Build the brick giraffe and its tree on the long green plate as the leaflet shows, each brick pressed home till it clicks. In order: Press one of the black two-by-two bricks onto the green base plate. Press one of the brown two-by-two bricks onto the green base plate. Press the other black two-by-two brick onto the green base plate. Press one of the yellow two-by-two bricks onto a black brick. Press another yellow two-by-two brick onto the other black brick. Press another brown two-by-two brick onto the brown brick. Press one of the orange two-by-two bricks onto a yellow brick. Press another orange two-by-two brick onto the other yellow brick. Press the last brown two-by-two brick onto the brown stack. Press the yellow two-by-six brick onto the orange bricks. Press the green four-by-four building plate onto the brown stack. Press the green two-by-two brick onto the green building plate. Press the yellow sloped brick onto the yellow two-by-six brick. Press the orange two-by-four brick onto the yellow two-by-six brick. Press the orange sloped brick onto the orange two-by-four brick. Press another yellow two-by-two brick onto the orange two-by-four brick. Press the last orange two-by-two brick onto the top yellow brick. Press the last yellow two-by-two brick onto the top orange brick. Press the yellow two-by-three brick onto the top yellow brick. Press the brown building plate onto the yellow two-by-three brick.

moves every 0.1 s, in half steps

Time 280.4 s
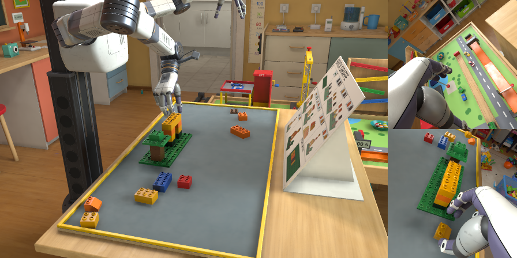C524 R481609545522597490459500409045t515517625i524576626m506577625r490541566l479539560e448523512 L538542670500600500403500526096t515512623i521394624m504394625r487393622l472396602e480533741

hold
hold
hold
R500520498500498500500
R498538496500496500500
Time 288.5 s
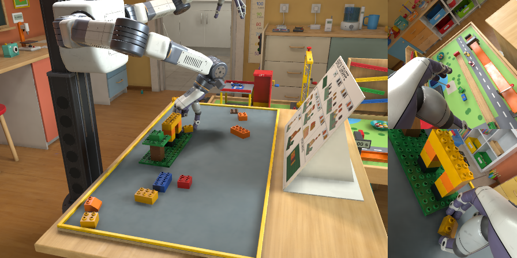C524 R491621540500600500405500468037t515520624i524572625m506573625r490540566l479539560e453539514 L538542670500600500403500526096t515512623i521394624m504394625r487393622l472396602e480533741

Rt500504500i500496500m500495500
Rt500504500i500496500m500495500
Rt500504500i500496500m500495500
Rt499500500i500496500m500498500
Rt500506499i500498500m500498499
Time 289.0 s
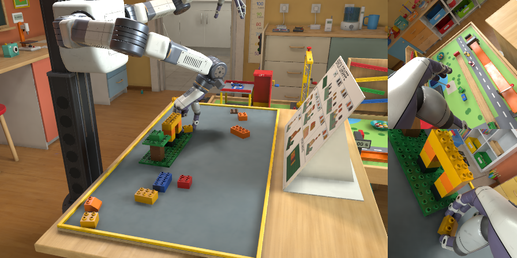C524 R491621540500600500405500468029t515523625i524568625m506567626r490540566l479539560e452539514 L538542670500600500403500526096t515512623i521394624m504394625r487393622l472396602e480533741

Rt501519495i499493498m500492497r500501498l500501498
Rt503532489i498487496m499486494r500500497l501500497
Rt504533487i498485495m499484493r500500497l501500497
R502500500t504533487i498483495m499483493r500500497l501500497
Rr500500497
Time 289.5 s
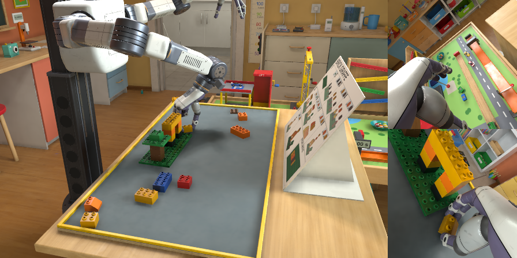C524 R491621540500600500405500468026t515527624i524567625m506567625r490540562l479539556e452539514 L538542670500600500403500526096t515512623i521394624m504394625r487393622l472396602e480533741

Rr500500497l500500498
R500490500r500500497l500500498e502488502
R500476500
R500444500500504498500r500501498l500501498
R498408498500512500500
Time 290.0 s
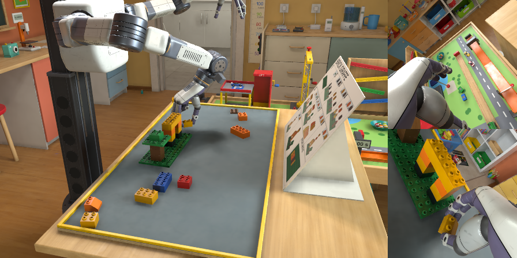C524 R491613540500600500405500470026t515527624i524567625m506567625r490540558l479540553e452536513 L538542670500600500403500526096t515512623i521394624m504394625r487393622l472396602e480533741

R497378492500522500500e475438486
R491368485500530500500i498483494r499501499l500501499e469418490
R486368475500538500500e459422485
R483374463500542500500
R478406440500544502500r500501499l500501499
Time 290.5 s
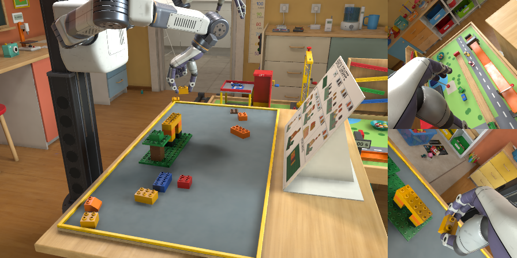C524 R488581534501600500400501499026t515527624i524567625m506567625r490541557l478541552e443519509 L538542670500600500403500526096t515512623i521394624m504394625r487393622l472396602e480533741

R474456414500542502500
R473518420500540502500
R479572456500534500500
R486592493500526500500
R493580510500516500500
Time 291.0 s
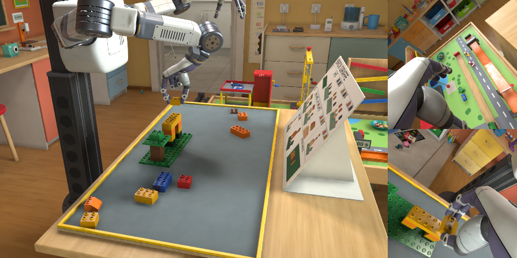C524 R483591523500600500404500528026t515527624i524567625m506567625r490542556l478542551e433524501 L538542669500600500403500526096t515512623i521394624m504394625r487393622l472396602e480533741

R495554510e504516498
R497530508
R498512504
hold
hold
R496506504500498500500
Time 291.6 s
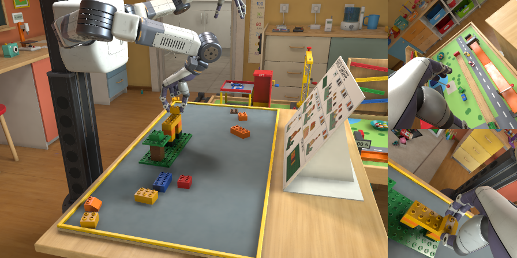C524 R483597524500600500404500529026t515527624i524567625m506567625r490542556l478542551e434526501 L538542670500600500403500526096t515512623i521394624m504394625r487393622l472396602e480533741

R492512505500496500500
R492514505
R496514506
R500516502
R502520500
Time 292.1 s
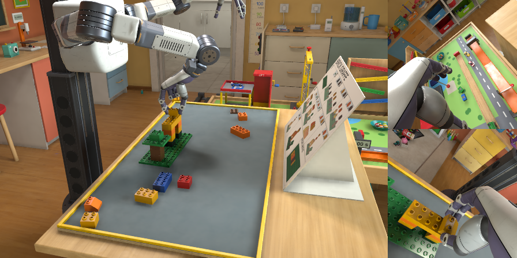C524 R481599525500600500404500528025t516526624i524567625m506567625r490542556l478542551e434527500 L538542670500600500403500526096t515512623i521394624m504394625r487393622l472396602e480533741

R502528500
R500534500
R500536500
hold
R502522498
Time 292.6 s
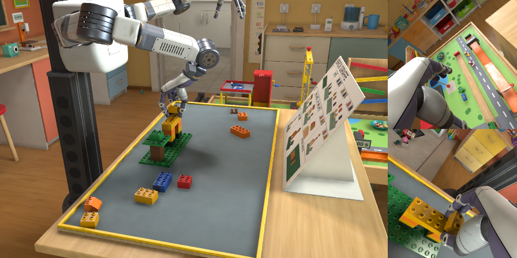C524 R481602525500600500404500527022t516528623i524565624m506565624r490542556l478542551e434528501 L538542670500600500403500526096t515512623i521394624m504394625r487393622l472396602e480533741

Rt502528490i498487497m500487496r500501500
Rt502522493i498491498m500488496
R502516498t502523492i498491498
R502510498t501519494i499493499m499490497
R500506498t501516495i499495499m499492497
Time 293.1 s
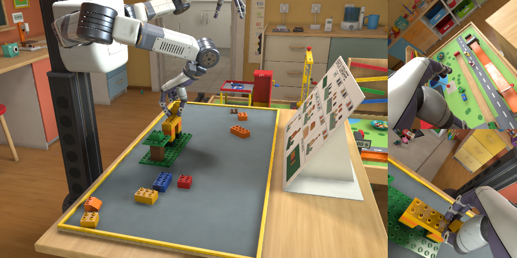C524 R481601525500600500404500528017t516531623i523562624m506564625r490543556l478542551e434528501 L538542670500600500403500526096t515512623i521394624m504394625r487393622l472396602e480533741

R500500500t501513496m499493497
R500498500t501512497i500497499m500494498
R500494500t501510497
R500492500i500498499
Rt501508498m500494498
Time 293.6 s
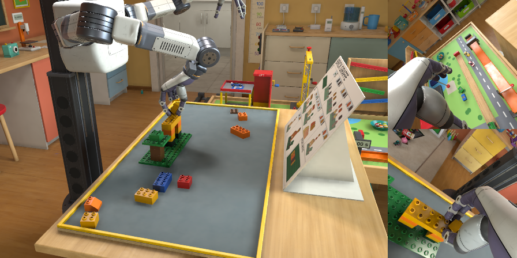C524 R481600525500600500404500528012t515535622i523562624m506562624r490543556l478542551e434528500 L538542670500600500403500526096t515512623i521394624m504394625r487393622l472396602e480533741

R500498500t500503500i500498500
Rt501503499
Rt500499500i500501501m500498500
Rm500499500r500500501l501499501
hold
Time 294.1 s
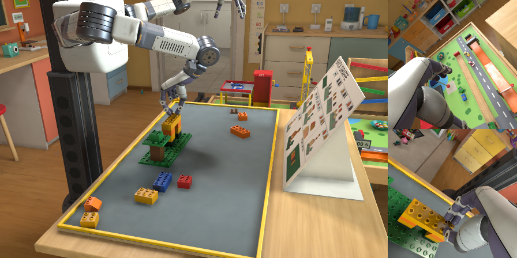C524 R481600525500600500404500527011t515535622i523561624m506561624r490543556l478542551e434528500 L538542670500600500403500526096t515512623i521394624m504394625r487393622l472396602e480533741

Rt500501500m500499499
Rt501503500i500498500m500497500
Rt501504499m500497499r500500499l500501499
hold
R500500500t500499500i500503500m500502500r500499501l500500501
R500498500t500489502i501511501m500510501r500500504l501498503
R500490500t500483502i501514501m500515501r500498508l500499505
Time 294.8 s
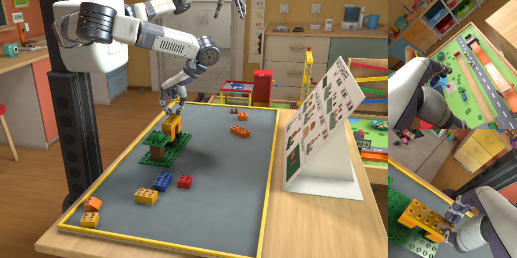C524 R481600525500600500404500527022t515530624i524567625m507566625r490542559l479540553e434528500 L538542670500600500403500526096t515512623i521394624m504394625r487393622l472396602e480533741

R500484502t500484501i500513500m500513500l500499504
R499478508500496500500i500507500m500507500
R497476516500490500500r500500502l500500502
R494484534500466500500r500500502
R491498547498440500500l500500502e529482522
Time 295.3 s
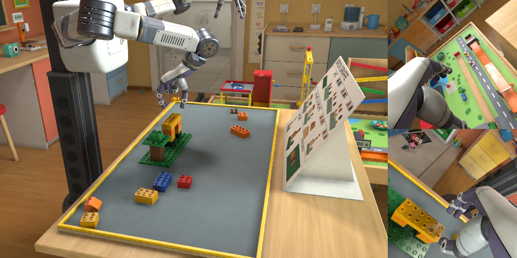C524 R480595530500600500401500512044t515518624i524576626m507576625r490540566l478540558e434525501 L538542669500600500403500526096t515512623i521394624m504394625r487393622l472396602e480533741

R490508553498424500500e536482529
R492510552500420500500
R493512548500420502500l501499501
R491514543500418500500
R491514543500418500500
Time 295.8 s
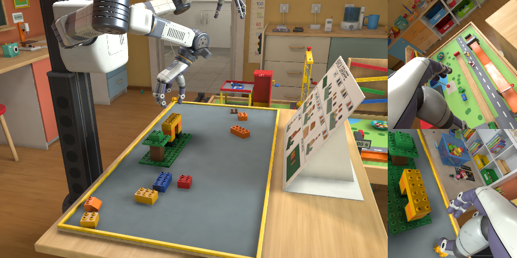C524 R478598541500600500412500452044t515517624i524576626m507576625r490540566l479539559e442522507 L538542670500600500403500526096t515512623i521394624m504394625r487393622l472396602e480533741

R491514545500420500500
R493516548500426500500e526490526
R493518546500434500500
R494512534500454500500
R494508522500474500500
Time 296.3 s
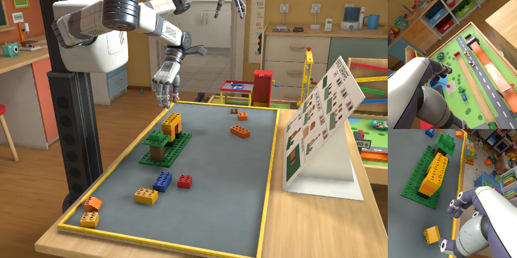C524 R476601552500600500456500410044t515517624i524576626m507576625r490540566l479539559e448521513 L538542670500600500403500526096t515512623i521394624m504394625r487393622l472396602e480533741

hold
hold
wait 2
Rt500497501i499504501m499496498
Rt500488502i497514502m498480487
Rt500478501i496523500m499472471
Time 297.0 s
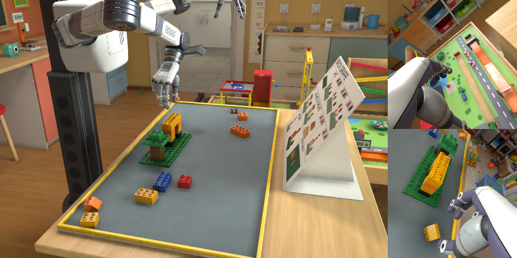C524 R476602553500600500458500409046t515515625i523579626m506573624r490540566l479539559e448521513 L538542670500600500403500526096t515512623i521394624m504394625r487393622l472396602e480533741

Rt500476498i495520498m501474458
Rt500483497i494515496m502488465
Rm501496483
Rm500499494
Rm500500496
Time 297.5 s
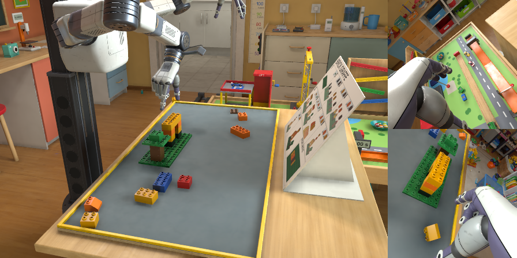C524 R476602553500600500458500409071t515489623i515605624m506543578r490540566l479539559e448521513 L538542670500600500403500526096t515512623i521394624m504394625r487393622l472396602e480533741

Rt500499500m500500497
hold
hold
R504504500504494506500t500509502i500484502
R508506501505486514500t500513502i500482502
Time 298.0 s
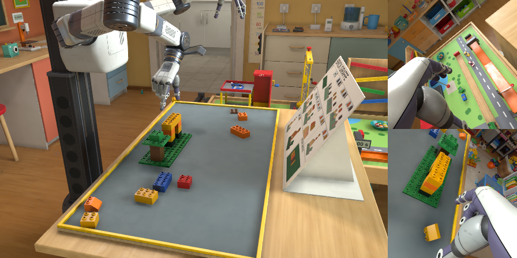C524 R476602553499600501459500409069t515489623i515602625m506543575r490540566l479539559e448521513 L538542670500600500403500526096t515512623i521394624m504394625r487393622l472396602e480533741

R514512501510472529500t500514501i500485501
R518516503513460541500i500489500
R522520504513454549500i500489500e530512528
R522518504508452553500t500504499i500491500e541494549
R520518505502450552500t500509500e548498559
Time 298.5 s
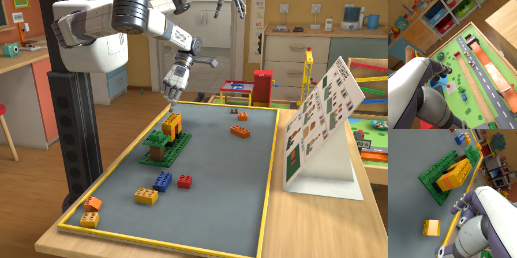C524 R479606553464593504490500401042t515504625i515579626m506543575r490540566l479539559e454523519 L538542669500600500403500526096t515512623i521394624m504394625r487393622l472396602e480533741

R520518507498452552500t500510500e550512562
R517522509497454548500t500509500e548526561
R516522507495460542500t500500499i500495499e542516563
R514520505494474528500t501509499i501486498m500500497r500500498l500500498e530506552
R510514505497488512500t500502500i500498500m500500499r500500499l500500501e519498537
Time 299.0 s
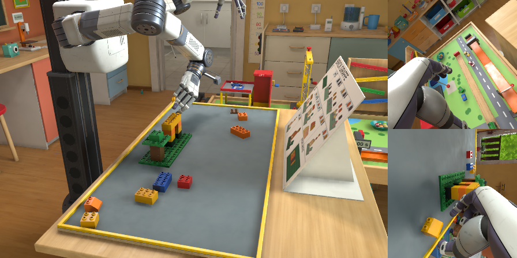C524 R483610554434573483525500403028t515515624i516571625m506543574r490540566l479539559e465526534 L538542670500600500403500526096t515512623i521394624m504394625r487393622l472396602e480533741

R506508502500496502500t500502500i500505501l500500501
Ri499508501m500500502r500500501l500500501
Rm500500501
hold
hold
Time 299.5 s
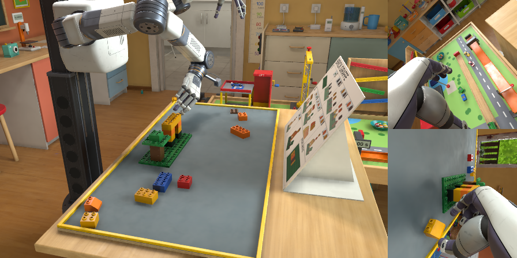C524 R483611554434573482527500404028t515517624i515576626m506543574r490540566l479539560e466526536 L538542670500600500403500526096t515512623i521394624m504394625r487393622l472396602e480533741

R492514499
R486530497
R478542494
R478542492500498500500
R480532495
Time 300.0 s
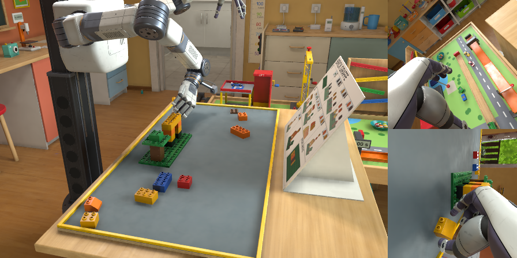C524 R479618553434573481527500404028t515517624i515576626m506543574r490540566l479539560e466530535 L538542670500600500403500526096t515512623i521394624m504394625r487393622l472396602e480533741

R488520497
R494510500
hold
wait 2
Rt500506500i500495500
hold
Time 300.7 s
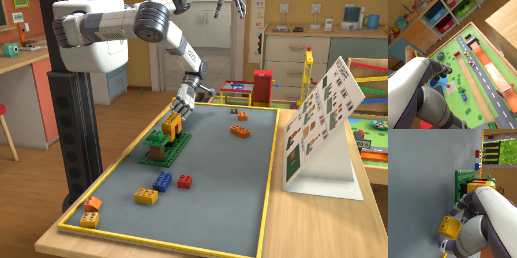C524 R478620553434573481528500404027t515518624i515575626m506543574r490540566l479539560e466531535 L538542670500600500403500526096t515512623i521394624m504394625r487393622l472396602e480533741

R500500498i500495500
Rt500504500i500494500
Rt500504500i500494500
Ri500494500
Rt500501500i500498500
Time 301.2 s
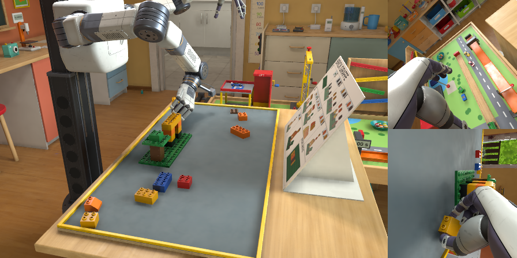C524 R478620553434573481528500404017t515524625i515568626m506543574r490540566l479539560e466531534 L538542670500600500403500526096t515512623i521394624m504394625r487393622l472396602e480533741

Rt500507499i501492498m500500499r500500499l500500499
Rt501514497i502486496m500500497r500500497l501500497
Rt501518495i502483494
Ri502484495m500500497r500500497l501500497
R500500502t501519495i502483495m500500497r500500497l501500497
